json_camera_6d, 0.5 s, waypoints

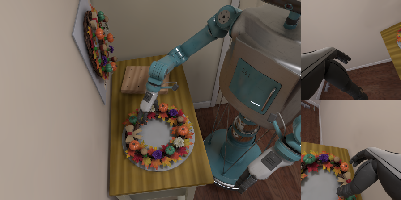R 0 72 980, 11 61 79, -63 65 -42, 75, tips 15 2 124, 21 92 126, 4 92 125. L 314 233 653, 10 61 79, 83 -49 27, 96, tips 15 12 123, 21 -106 124, 4 -106 125. Base. Camera 1046, -10 -61 -79
{"right": {"position": [0.000, 0.072, 0.980], "rotation": [0.767, 0.453, -0.454, -0.632, 0.653, -0.417], "gripper": 0.075, "thumb": [0.015, 0.002, 0.124], "index": [0.021, 0.092, 0.126], "middle": [0.004, 0.092, 0.125]}, "left": {"position": [0.314, 0.233, 0.653], "rotation": [-0.553, -0.624, 0.552, 0.827, -0.493, 0.271], "gripper": 0.096, "thumb": [0.015, 0.012, 0.123], "index": [0.021, -0.106, 0.124], "middle": [0.004, -0.106, 0.125]}, "base": [0.000, 0.000, 0.000]}

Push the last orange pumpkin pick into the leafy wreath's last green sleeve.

{"done": true}
